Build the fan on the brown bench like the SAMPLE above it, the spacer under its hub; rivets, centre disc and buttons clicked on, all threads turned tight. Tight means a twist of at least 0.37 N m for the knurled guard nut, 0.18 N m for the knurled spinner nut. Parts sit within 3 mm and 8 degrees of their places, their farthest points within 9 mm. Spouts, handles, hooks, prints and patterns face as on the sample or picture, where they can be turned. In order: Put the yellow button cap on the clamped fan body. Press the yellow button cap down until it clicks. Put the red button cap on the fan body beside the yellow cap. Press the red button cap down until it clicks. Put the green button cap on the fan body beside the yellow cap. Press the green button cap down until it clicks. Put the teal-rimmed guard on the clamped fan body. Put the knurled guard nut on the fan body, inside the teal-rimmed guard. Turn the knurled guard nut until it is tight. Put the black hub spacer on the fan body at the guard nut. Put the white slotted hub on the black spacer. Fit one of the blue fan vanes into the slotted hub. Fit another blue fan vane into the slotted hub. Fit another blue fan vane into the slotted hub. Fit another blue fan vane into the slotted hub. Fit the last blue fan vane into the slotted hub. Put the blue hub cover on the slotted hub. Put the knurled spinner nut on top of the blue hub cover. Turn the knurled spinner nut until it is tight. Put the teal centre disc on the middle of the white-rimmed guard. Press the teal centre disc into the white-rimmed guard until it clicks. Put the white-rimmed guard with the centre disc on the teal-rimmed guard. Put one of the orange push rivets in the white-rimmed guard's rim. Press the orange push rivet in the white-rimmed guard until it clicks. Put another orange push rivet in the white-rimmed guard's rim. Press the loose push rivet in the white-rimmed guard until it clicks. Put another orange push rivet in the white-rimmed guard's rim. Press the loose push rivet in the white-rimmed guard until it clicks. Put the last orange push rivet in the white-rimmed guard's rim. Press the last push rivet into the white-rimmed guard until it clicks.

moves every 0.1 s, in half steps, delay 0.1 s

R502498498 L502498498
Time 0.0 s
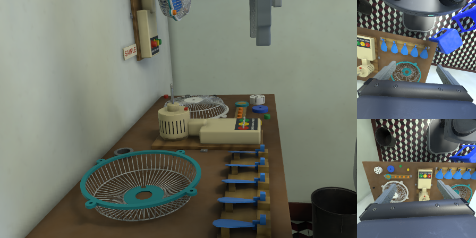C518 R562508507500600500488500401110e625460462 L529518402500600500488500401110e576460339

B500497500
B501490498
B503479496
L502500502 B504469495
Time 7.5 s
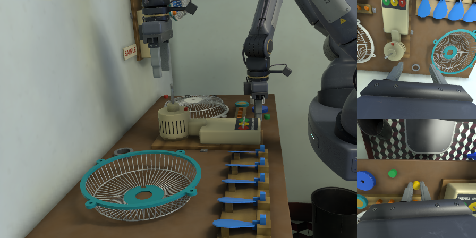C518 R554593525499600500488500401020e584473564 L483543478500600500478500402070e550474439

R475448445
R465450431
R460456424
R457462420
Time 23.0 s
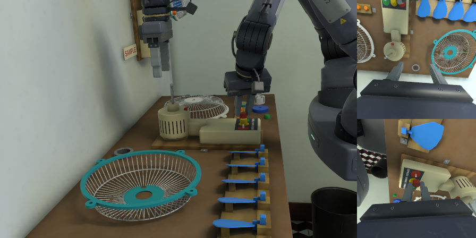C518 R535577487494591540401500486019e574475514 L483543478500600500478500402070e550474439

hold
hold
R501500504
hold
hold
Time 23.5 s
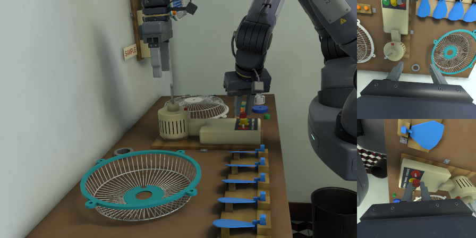C518 R535577488494591540401500486019e574475514 L483543478500600500478500402070e550474439

hold
R502514500
R504528499
R504526499e484512497
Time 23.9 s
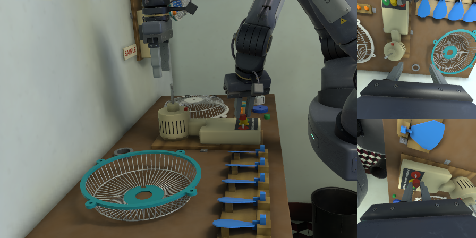C518 R535580488494591540401500486019e573475514 L483543478500600500478500402070e550474439

R502516498498500502500e487508502
R502512500
R502510500
R502506500
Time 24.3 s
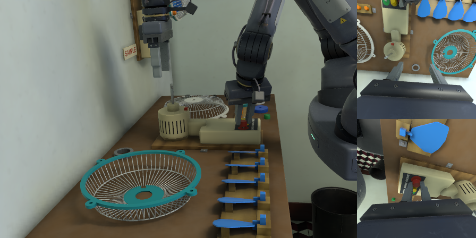C518 R535584487493592539401499486019e571477513 L483543478500600500478500402070e550473439

hold
hold
R502498500500500500510
R502498502500500500507
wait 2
R502500500
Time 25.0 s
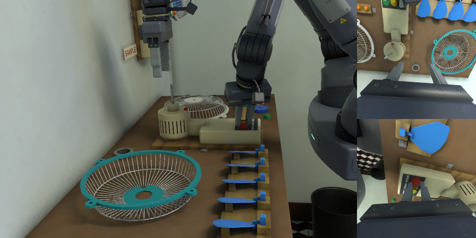C518 R535584487494592539401499486023e570477513 L483543478500600500478500402070e550473439

hold
R502496500
R501488504
R501480506
R501484504
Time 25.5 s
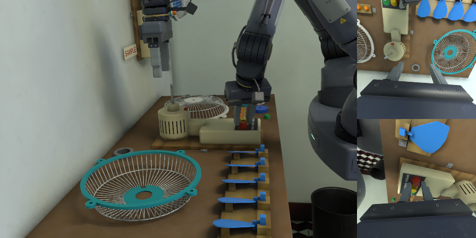C518 R535583488494592539401499486026e571477513 L483543478500600500478500402070e550473439

hold
R502498500
R502498500500500500474
hold
hold
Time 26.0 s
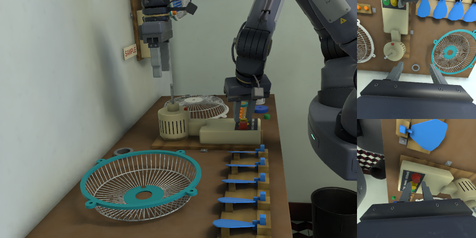C518 R535581488494592539401499486026e572476514 L483543478500600500478500402070e550473439

hold
hold
hold
hold
R502502500
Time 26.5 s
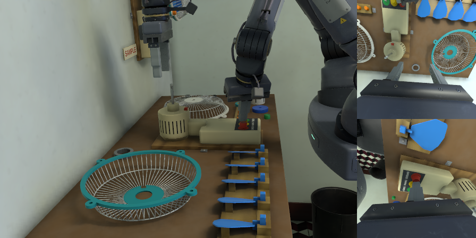C518 R535581488494592539401499486000e572476514 L483543478500600500478500402070e550473439

R502506500
hold
hold
hold
R502508502
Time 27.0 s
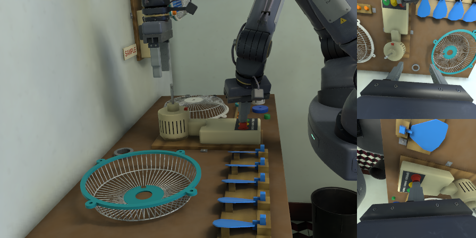C518 R535582488494592539401499486000e571476514 L483543478500600500478500402070e550473439

R503516505
R503522507500500498500
R503526507
R503528509
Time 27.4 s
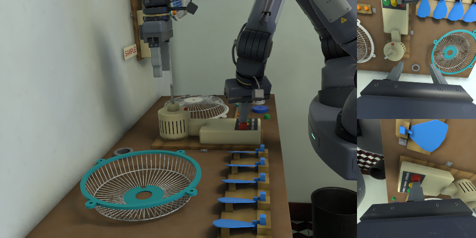C518 R535582488493592539401499485000e571476514 L483543478500600500478500402070e550473439

R503532509
R504534511
hold
R503528509
R503518507
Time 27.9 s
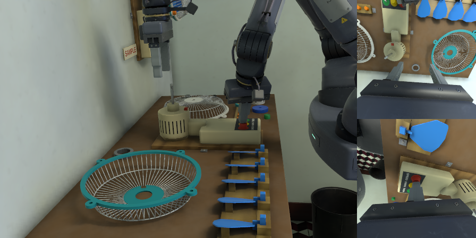C518 R535583488493592539401499485000e571477513 L483543478500600500478500402070e550474439

R503510507
R501502504500500500500
R502500502 L504496501
hold
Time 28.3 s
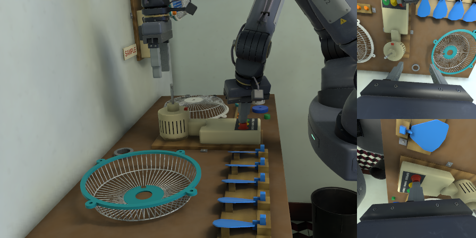C518 R535582488494592539401500485000e571476514 L483543478500600500478500402070e550474439

hold
hold
R502484502 L491512503500498502500
R499468508498500500534 L481530505501498504500
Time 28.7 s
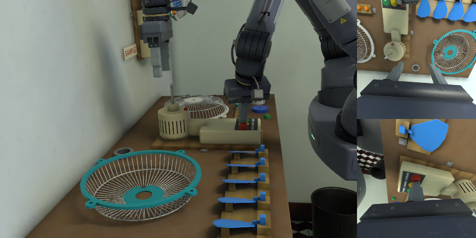C518 R535582488494592539401500485000e571476514 L483543478500600500478500402070e551473439

R488476522490500500500 L466550506501498508500
R475498540482500497500 L456566509500496510500
R461514562472500495500 L449576512502494513500
R458522578466498494500 L445582511502494514500
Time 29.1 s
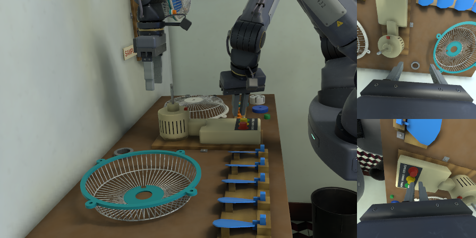C518 R532579493495594533401500485018e572474521 L476553479495600501480500402070e546477442

R484518584468496495500e503502612 L447584511502496514500
R517506580472494495500 L449582512504496515500
R555492570480492497500 L448584509504496515500
R586484555490492498500 L448580509502496514500
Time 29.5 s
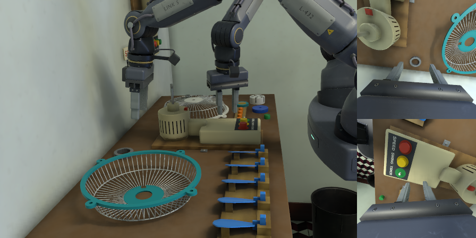C518 R530582513499600508402500482034e578471548 L462575482483599502485500401070e536489448

R599486551494490499500 L452578508502496513500
R598496553494488499500 L458568509504496513500
R591514560496486497500 L468552507502496511500
R582532567496486497500 L481534503501498506500
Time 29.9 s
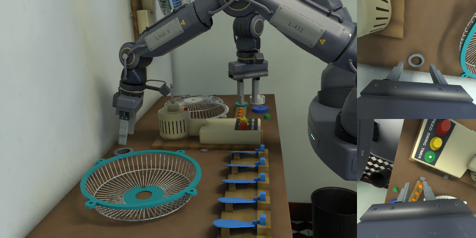C518 R548580523499600503403499475034e592466556 L452590484476597503487500401070e530498451

R568548568496486497500 L490516500
R548554561498486500500
R535548546500488500500 L500498500
R521532530500492500500
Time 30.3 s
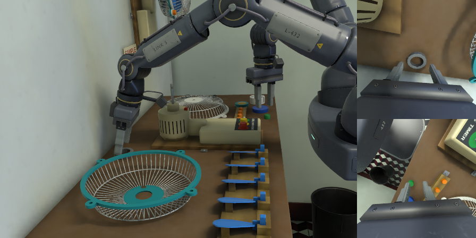C518 R563591539500600500407500463034e598467563 L449594484473596503488500401070e528502452

R510514514500496500500
hold
hold
hold
hold
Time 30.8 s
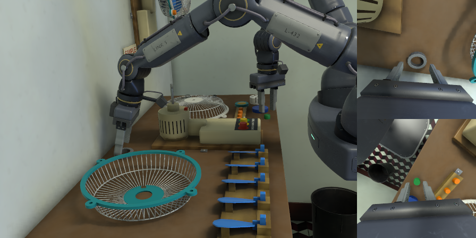C518 R565594542500600500408500461034e597467563 L449594484473596503488500401070e529502452

R500500498
hold
R500500498
hold
hold
